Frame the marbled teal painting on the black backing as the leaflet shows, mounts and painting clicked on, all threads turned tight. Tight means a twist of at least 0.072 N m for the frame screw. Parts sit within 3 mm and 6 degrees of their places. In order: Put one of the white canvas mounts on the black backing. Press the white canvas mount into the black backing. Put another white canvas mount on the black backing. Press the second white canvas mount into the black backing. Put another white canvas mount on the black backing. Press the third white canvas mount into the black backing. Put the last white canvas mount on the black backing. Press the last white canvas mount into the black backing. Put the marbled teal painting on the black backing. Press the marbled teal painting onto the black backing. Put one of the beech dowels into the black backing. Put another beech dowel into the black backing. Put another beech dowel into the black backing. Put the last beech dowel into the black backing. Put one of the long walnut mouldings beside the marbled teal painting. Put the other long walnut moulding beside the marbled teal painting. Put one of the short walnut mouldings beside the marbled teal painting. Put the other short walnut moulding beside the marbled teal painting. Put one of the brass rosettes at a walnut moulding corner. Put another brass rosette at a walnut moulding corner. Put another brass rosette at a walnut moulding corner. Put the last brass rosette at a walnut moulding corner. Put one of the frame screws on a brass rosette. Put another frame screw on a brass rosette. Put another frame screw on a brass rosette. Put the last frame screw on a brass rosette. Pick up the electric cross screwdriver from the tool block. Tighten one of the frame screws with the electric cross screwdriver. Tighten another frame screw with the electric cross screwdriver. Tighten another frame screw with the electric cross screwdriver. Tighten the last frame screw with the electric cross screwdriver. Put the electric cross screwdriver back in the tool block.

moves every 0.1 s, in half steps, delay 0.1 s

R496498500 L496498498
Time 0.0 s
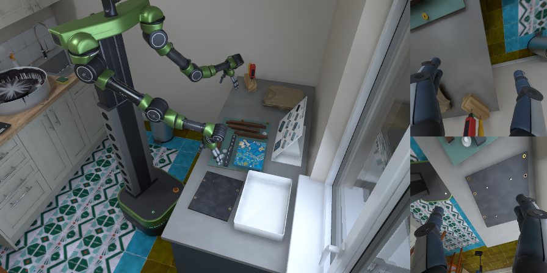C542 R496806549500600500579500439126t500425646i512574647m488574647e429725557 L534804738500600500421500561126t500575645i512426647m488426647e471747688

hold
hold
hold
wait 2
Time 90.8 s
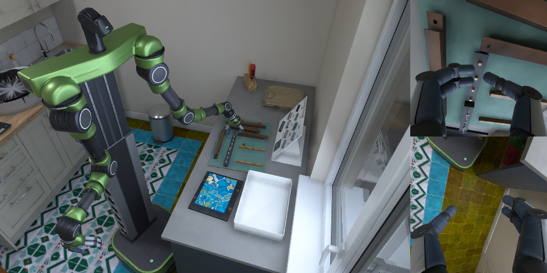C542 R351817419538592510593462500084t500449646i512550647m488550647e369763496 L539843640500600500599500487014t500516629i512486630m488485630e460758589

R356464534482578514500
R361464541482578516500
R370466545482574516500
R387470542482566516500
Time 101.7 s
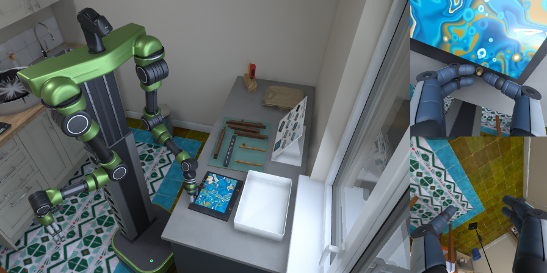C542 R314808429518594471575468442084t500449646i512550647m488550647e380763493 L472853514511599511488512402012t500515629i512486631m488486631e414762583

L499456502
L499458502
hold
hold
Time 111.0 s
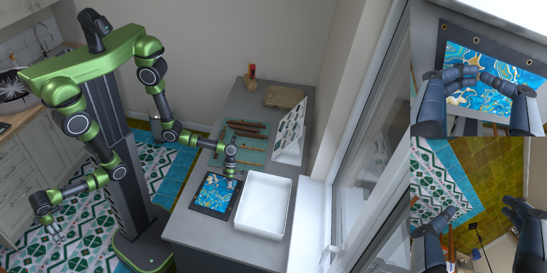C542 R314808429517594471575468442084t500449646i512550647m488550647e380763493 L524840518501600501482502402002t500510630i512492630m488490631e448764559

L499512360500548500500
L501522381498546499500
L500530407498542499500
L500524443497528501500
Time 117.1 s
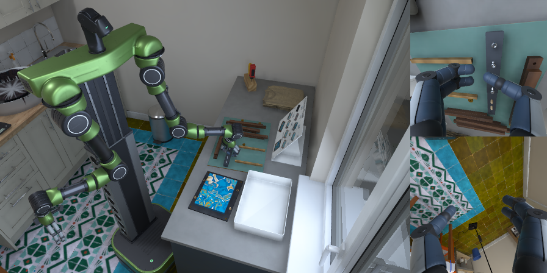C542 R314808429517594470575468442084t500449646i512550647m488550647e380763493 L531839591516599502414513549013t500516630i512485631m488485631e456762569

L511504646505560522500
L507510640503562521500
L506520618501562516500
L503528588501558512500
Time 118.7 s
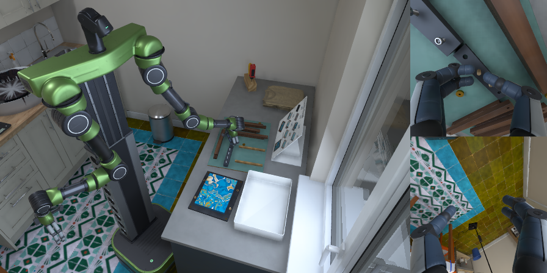C542 R314808429517594470575468442084t500449646i512550647m488550647e380763493 L533849622500600500450500587013t500516630i512485631m488485631e469756579

hold
L498508499
hold
hold
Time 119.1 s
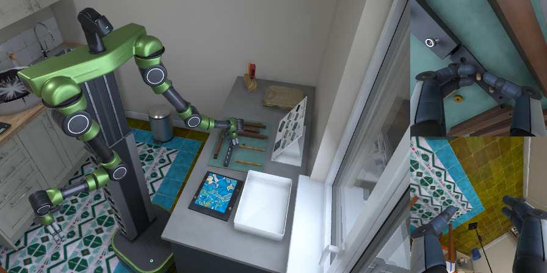C542 R314808429517594470575468442084t500449646i512550647m488550647e380763493 L533852622500600500450500587013t500516630i512485631m488485631e471755580

hold
hold
hold
L497500501
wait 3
Lt500495500i500505500m500506499
hold
Li500505500
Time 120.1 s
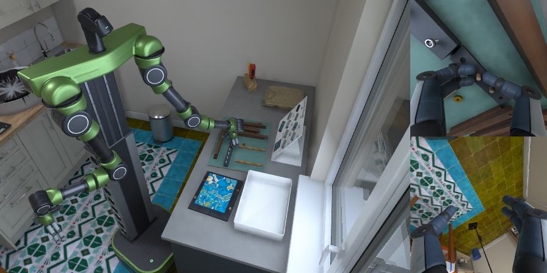C542 R314808429517594470575468442084t500449646i512550647m488550647e380763493 L533852622500600500450500587007t500512629i512488631m488489631e471755580

L498500499t500495500i500505500m500505500
Lt500498500i500505500m500502500
Lt500501500i500505500m500499500
Lt500501500i500499500m500501499
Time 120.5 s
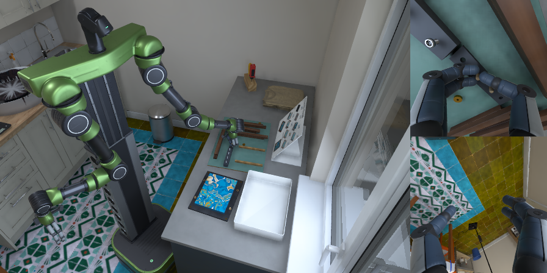C542 R314808429517594470575468442084t500449646i512550647m488550647e380763493 L533852622500600500450500587001t500510629i512494631m488491631e471755580

hold
L497492501
L497480501
L497466501t500499500
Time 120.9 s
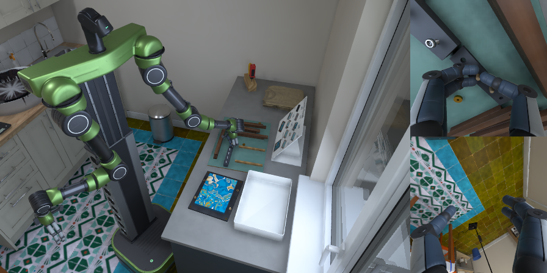C542 R315808429517594470575468442084t500449646i512550647m488550647e380763493 L533852622500600500450500587002t500511629i512492631m488491631e470756580

L498454499
L496456498
hold
L498484499
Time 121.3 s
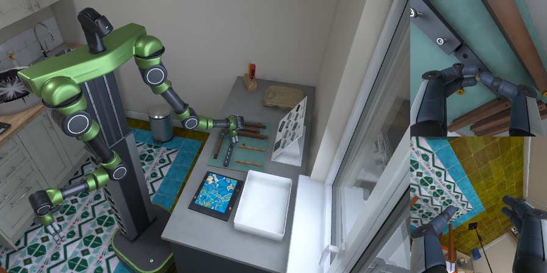C542 R314808429517594470575468442084t500449646i512550647m488550647e380763493 L533846622500600500450500587002t500510629i512491631m488491631e467757578

hold
hold
hold
L489478481500512500500
L475462459500526500500
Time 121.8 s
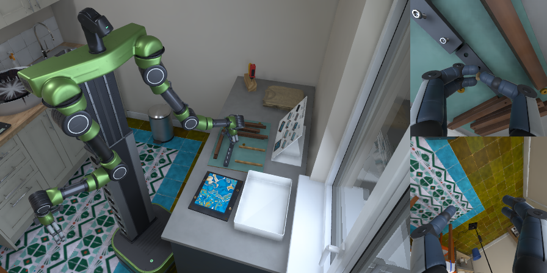C542 R315808429517594470575468442084t500449646i512550647m488550647e380763493 L533845622500600500451500587002t500510629i512491631m488491631e466758578

L457458427498538499500
L441464399498542499500
L434478378497542501500
L434490367497542501500
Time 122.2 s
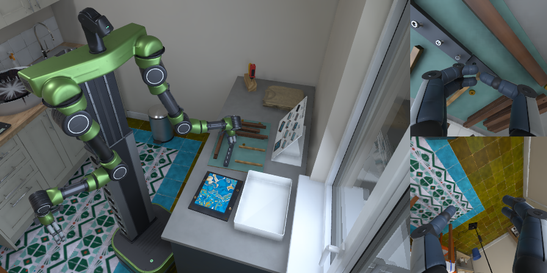C542 R314808429517594470575468442084t500449646i512550647m488550647e380763493 L527839611500600500467500595002t500510629i512491631m488491631e450763570

L439500363497540501500
L444506361496540500500
L449506359496540500500
L449506359496540500500
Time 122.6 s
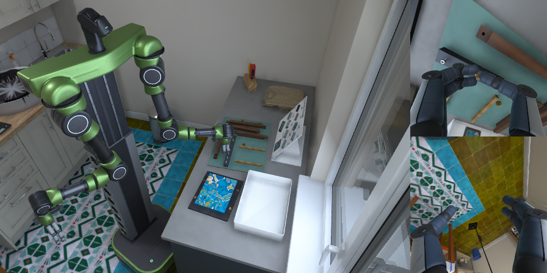C542 R314808429517594470575468442084t500449646i512550647m488550647e380763493 L518839589500600499489501599002t500510629i512491631m488491631e435765565

L444506361496540500500
L433504365496542500500
L420502374496544500500
L407500383495546502500
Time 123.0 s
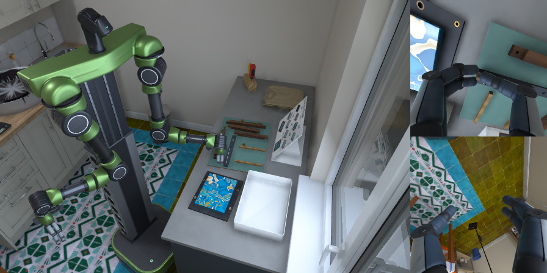C542 R314808429517594471575468442084t500449646i512550647m488550647e380763493 L509840568499600498511502599002t500510629i512491631m488491631e423765566

L395504393495548502500
L392508405496548503500
L404522426496546503500
L425532447496542503500
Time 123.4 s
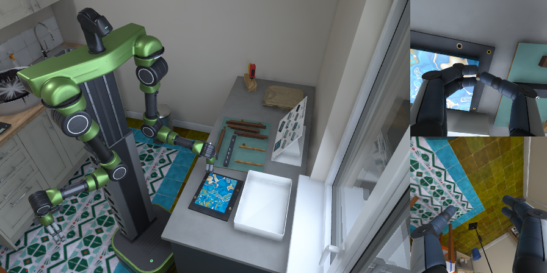C542 R314808429517594471575468442084t500449646i512550647m488550647e380763493 L493841551498600498536503593002t500510629i512491631m488491631e413763574

L453530469
L476520484497516501500
hold
hold
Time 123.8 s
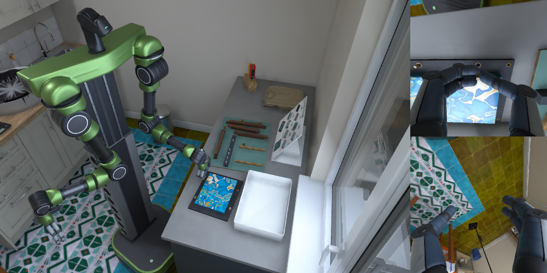C542 R314808429518594470575468442084t500449646i512550647m488550647e380763493 L486845546496600497549504587002t500510629i512491631m488491631e411762578

L498500499497502501500
hold
hold
hold
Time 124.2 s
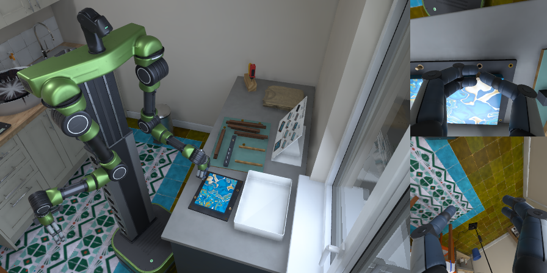C542 R314808429517594471575468442084t500449646i512550647m488550647e380763493 L486845546496600496550505586002t500510629i512491631m488491631e411762578

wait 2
L501500503
hold
L502500501
L502500501
L502500501501500498500
hold
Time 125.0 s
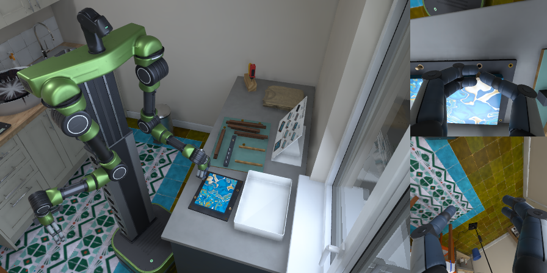C542 R314808429518594470575468442084t500449646i512550647m488550647e380763493 L486845546496600496550506586002t500510629i512491631m488491631e411762578

hold
hold
L497512501
L496526500498500499500
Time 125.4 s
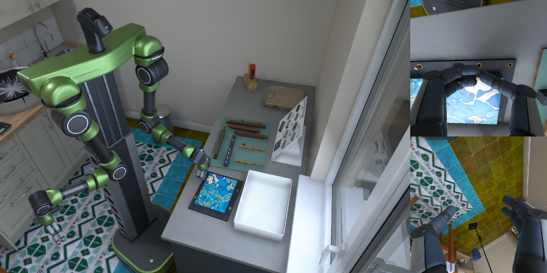C542 R314808429517594470575468442084t500449646i512550647m488550647e380763493 L486845546497600496550505586002t500510629i512491631m488491631e411762578

L496536500
L497540501
L499536502
L499532502
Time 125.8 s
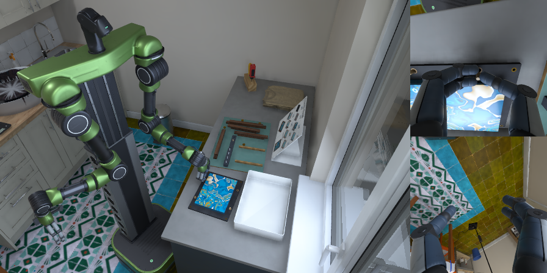C542 R314808429518594470575468442084t500449646i512550647m488550647e380763493 L486851546497600496550505586002t500510629i512491631m488491631e412763577

hold
hold
hold
hold
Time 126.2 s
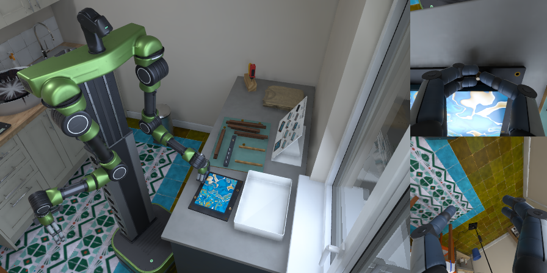C542 R314808429517594470575468442084t500449646i512550647m488550647e380763493 L486854546497600495550505586002t500510629i512491631m488491631e412763577

hold
Lm500501500
Lm500501500
Lt500502500i500498500m500498500
Lt500503500i500497500m500497500
Lt500505500i500495500m500495500
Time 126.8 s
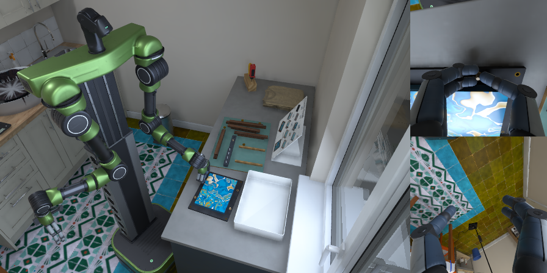C542 R314808429517594470575468442084t500449646i512550647m488550647e380763493 L485854546497600495550505586004t500511629i512491631m488490631e412763577

Lt500503500
hold
hold
L500494500
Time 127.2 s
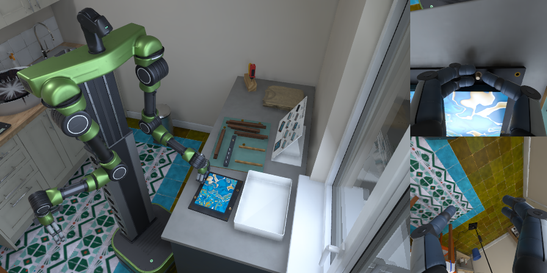C542 R314808429517594470575468442084t500449646i512550647m488550647e380763493 L485854546497600495550505586011t500515629i512486631m488486631e412763577

L500482500
L499468502
L499456502
L499458502
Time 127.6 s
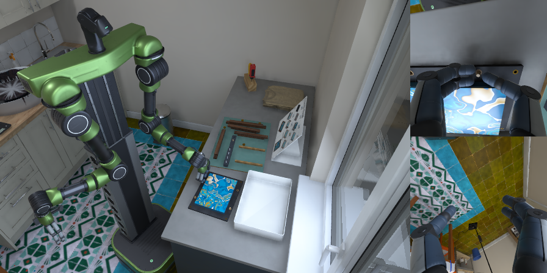C542 R314808429517594470575468442084t500449646i512550647m488550647e380763493 L485850546497600495550505586012t500515629i512486631m488486631e411762578

hold
L500486500
hold
hold
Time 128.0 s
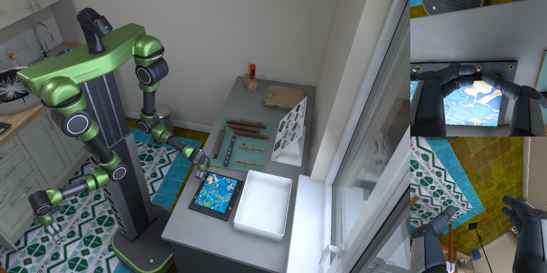C542 R314808429517594470575468442084t500449646i512550647m488550647e380763493 L485846546497600495550505586012t500515629i512486631m488486631e410762578

hold
L521488512502498501500t500501500i500499500
L545476526503496504500
L576476549504496506500
L595484571503494508500t500501500
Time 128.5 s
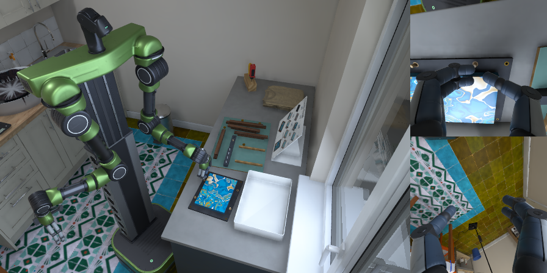C542 R314808429518594470575468442084t500449646i512550647m488550647e380763493 L491844549496600496549505587013t500515629i512485631m488486631e412763575

L598496592
L592500610502496505500
L575500622502498501500
L561496633502500496500
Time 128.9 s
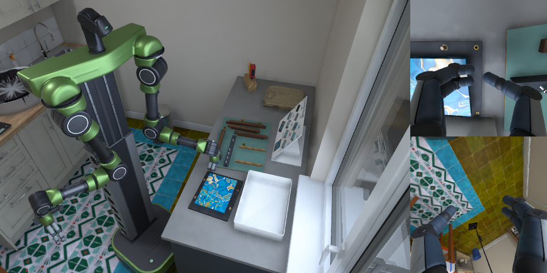C542 R314808429517594471575468442084t500449646i512550647m488550647e380763493 L505843564492600496547507588014t500516629i512485631m488486631e420765567

L545494638502504490500
L537492641503504488500
L535490642504504486500
L537490641506504487500
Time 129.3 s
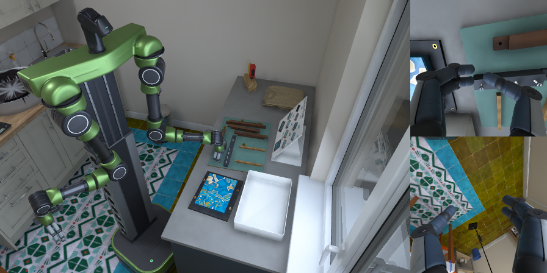C542 R314808429518594470575468442084t500449646i512550647m488550647e380763493 L512843583496600496548505587014t500516629i512485631m488486631e422765564

L545492638507504490500
L553494636506504492500
L564496632
L570498628504502497500
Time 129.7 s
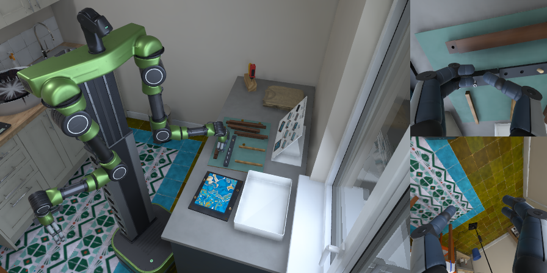C542 R314808429518594470575468442084t500449646i512550647m488550647e380763493 L521841606501600499550501586014t500516629i512485631m488486631e432765565

L577500623
L578502616504500502500
L570506599
L557510580
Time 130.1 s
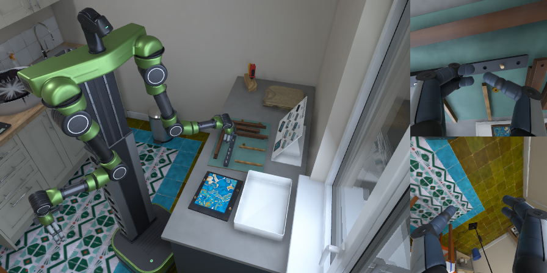C542 R314808429517594470575468442084t500449646i512550647m488550647e380763493 L533842625500600499551500586014t500516629i512485631m488486631e449763574

L536508550
hold
hold
hold
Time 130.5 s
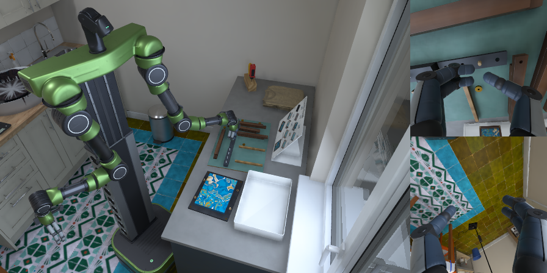C542 R315807429517594470575468442084t500449646i512550647m488550647e380763493 L538844631500600500550500586014t500516629i512485631m488486631e456761578

hold
hold
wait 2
L498514499
L498526499
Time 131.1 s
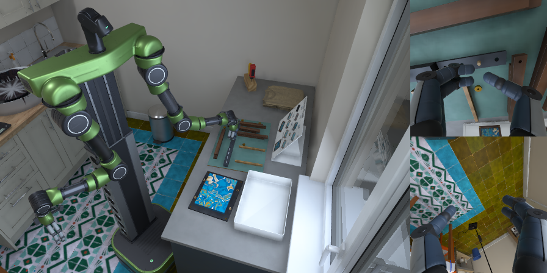C542 R314808429517594470575468442084t500449646i512550647m488550647e380763493 L538843631500600500550500586014t500516629i512485631m488486631e456761578

L498538499
L498540499500498500500
L498538499
L498532499
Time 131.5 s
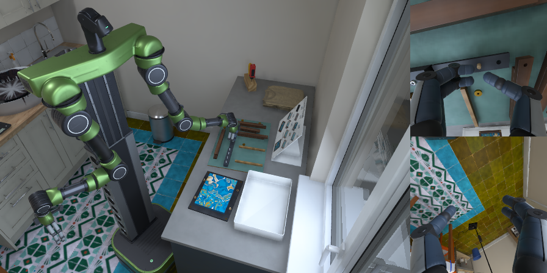C542 R314808429517594470575468442084t500449646i512550647m488550647e380763493 L538849631500600500550500587014t500516629i512485631m488486631e459760579

hold
hold
hold
hold
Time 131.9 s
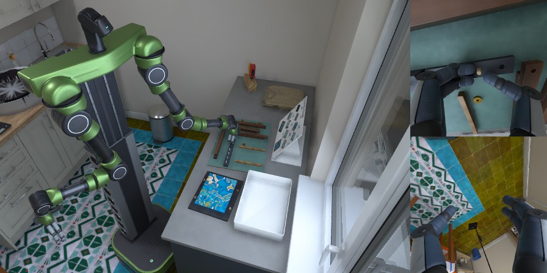C542 R314808429517594470575468442084t500449646i512550647m488550647e380763493 L538852631500600500550500587013t500516629i512485631m488486631e460760580

hold
hold
L496500500
L494502499
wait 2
L496500498t500500501
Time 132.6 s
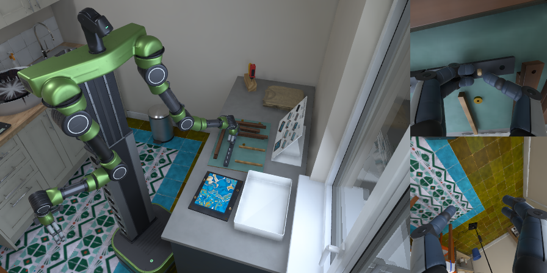C542 R314808429517594470575468442084t500449646i512550647m488550647e380763493 L538852631500600500550499587013t500516629i512485631m488486631e460760580

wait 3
Lt500495500i500505499m500506499
Li500505500
Lt500495500i500505500
Lt500495500i500505500m500505500
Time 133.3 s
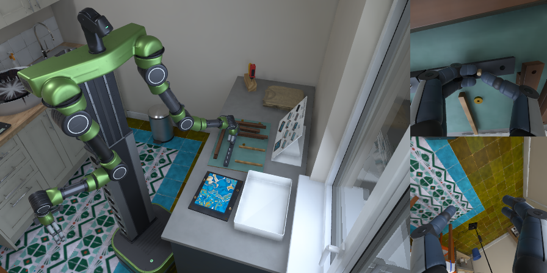C542 R314808429517594470575468442084t500449646i512550647m488550647e380763493 L537852631500600500550500587004t500511629i512490631m488491630e459760579

Lt500495501i500505500m500505501
Lt500501500i500501499m500502500
Lt500501500m500498500
L498502499
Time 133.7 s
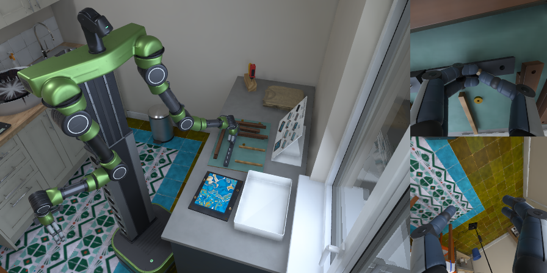C542 R314808429517594470575468442084t500449646i512550647m488550647e380763493 L537852631500600500550500587001t500510629i512491631m488494631e459760579

L500494500m500498500
L500482500
L500468500i500501500
L498454499
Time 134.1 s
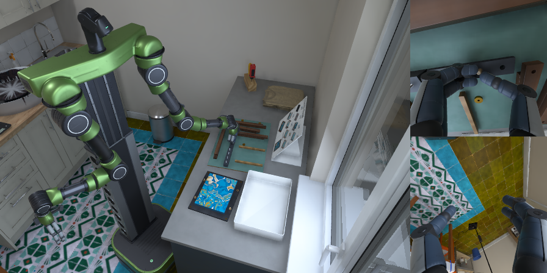C542 R315808429517594470575468442084t500449646i512550647m488550647e380763493 L538851631500600500550500587002t500510629i512491630m488492631e459760579

L497456501
L498468499t500499500
hold
hold
